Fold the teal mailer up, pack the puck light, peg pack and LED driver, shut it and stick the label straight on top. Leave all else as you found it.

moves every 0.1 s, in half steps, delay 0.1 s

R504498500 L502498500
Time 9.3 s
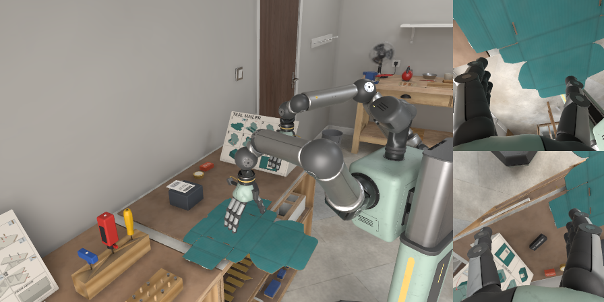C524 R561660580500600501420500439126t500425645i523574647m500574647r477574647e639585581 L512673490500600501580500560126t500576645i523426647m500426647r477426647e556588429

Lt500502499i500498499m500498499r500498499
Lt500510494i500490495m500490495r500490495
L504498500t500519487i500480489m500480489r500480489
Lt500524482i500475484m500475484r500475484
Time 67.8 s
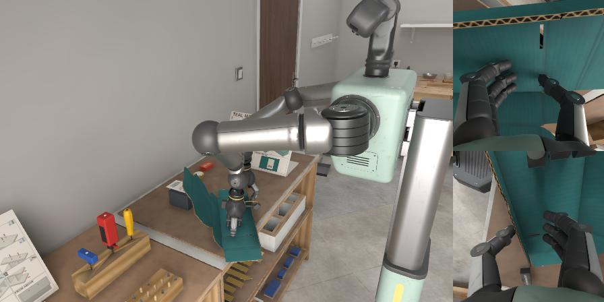C524 R514692551500600500400500507045t500470645i523533646m500533647r477533646e568592587 L500704515491599505493504400036t500526644i523464645m500472646r477472646e486584458

R533440515t500500499e515438531 Lt500509501i500504501m500495500r500495500
R518440529t500496500e511432524 Lt500510502i500504502
R508450531t500495501e512444519 Lt500511502i500504502
R504474517e504472507 Lt500511502i500505502
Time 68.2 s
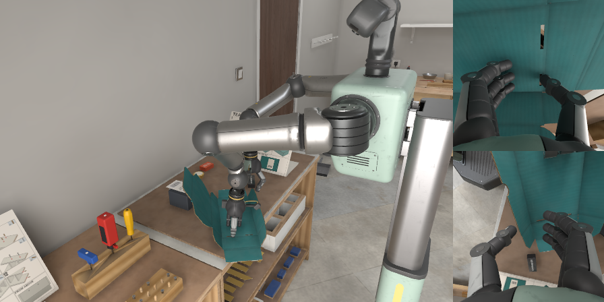C524 R519679556500600500400500507046t500469644i523533646m500533647r477533646e573580594 L500704515491599505493504400045t500530644i523465646m500468646r477468646e486584458

Rt500497501e500492500 Lt500510501
Lt500508501i500506501
hold
Li500506501 B500500501
B501499503
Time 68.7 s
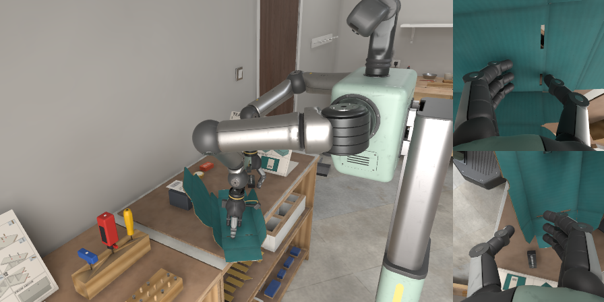C524 R519677557500600500400500507049t500466645i523533646m500533647r477533646e574577595 L500703515491599505493504400052t500537645i523465647m500467646r477467646e486584458

L507514488494504502500t500504501 B502496505
L508514490494506502500t500503500i500507500 B503494508
L510514489497508502500t500501500i500508500 B503492512
L510514489497508502500 B504490514
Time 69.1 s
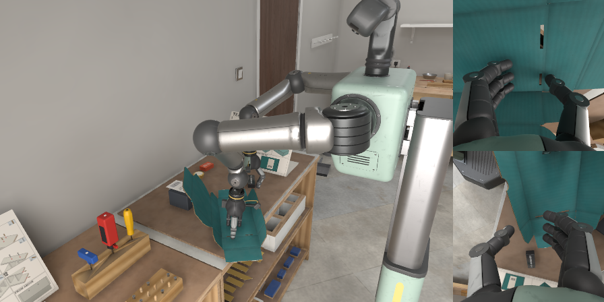C524 R518677557500600500400500505049t500466645i523533646m500533647r477533646e572577596 L500703515491599504493504400054t500538645i523465647m500467646r477467646e487584458

L512514488494508501500t500499500i500509500 B505489515
L513514490494510501500 B506488517
L513514490496510500500t500498500 B507487519
L515514490497510502500i500510500 B507487520
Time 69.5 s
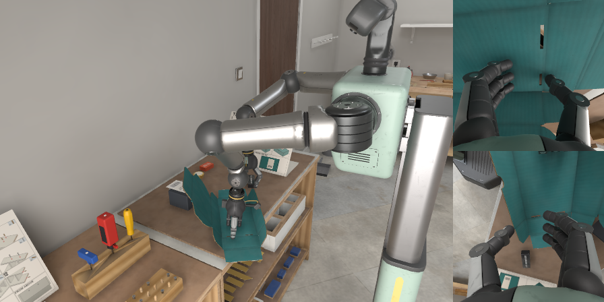C524 R515677558500600500400500501049t500466645i523533646m500533647r477533646e567577599 L500703515491599505493504400054t500538645i523465647m500467646r477467646e488584458

L513514491495510503500t500497500 B507486520
L512514489495510503500t500497500 B506486520
L513514489495510503500t500496500 B506487519
L513514490496510500500t500496500i500511500 B506487519
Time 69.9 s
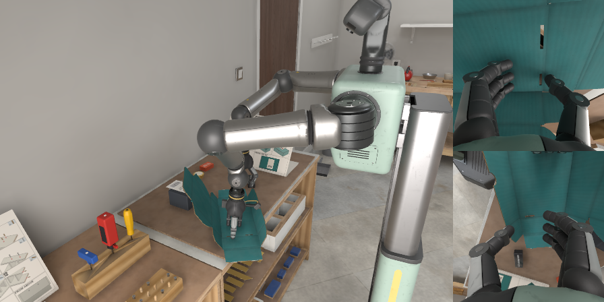C524 R510677558500600500400500494049t500466645i523533646m500533647r477533646e560577603 L500703515490599505493504400053t500538645i523465647m500467646r477467646e490583457

L512514488496508500500t500496500 B506488517
L510514489495508502500t500496500 B505490515
L511514489i500512499 B504492513
L508514488494506502500 B503493510
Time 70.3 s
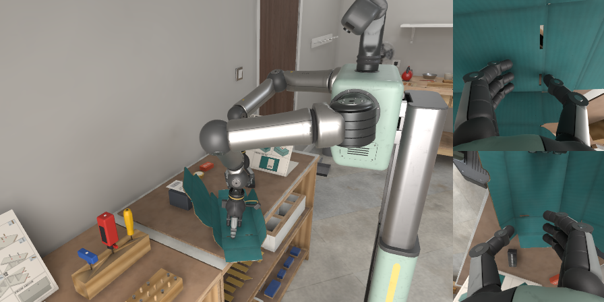C524 R507677558500600500401500489049t500466645i523533646m500533647r477533646e553577605 L500703515491599505493504400050t500535645i523465647m500467646r477467646e492583456

L507514486i500513499 B502495507
B501497505
hold
hold
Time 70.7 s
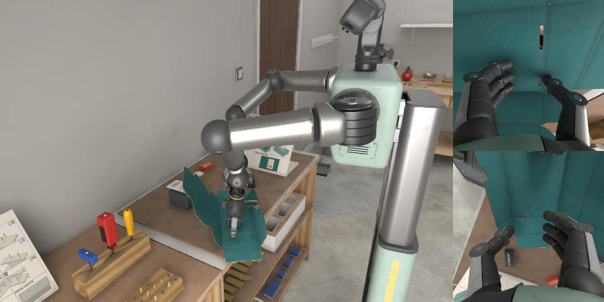C524 R505677558500600500401500487049t500466645i523533646m500533647r477533646e550577606 L500703515490599504494504400049t500534645i523466647m500467646r477467646e492583456

R502492527500478506500 L501504497500500500500t500499500i500513499
R501486558499452515500 L501508497
R503486563496430523500 L502512499t500501500i500506500
R506490554495414526500e568480566 L503514501i500494501
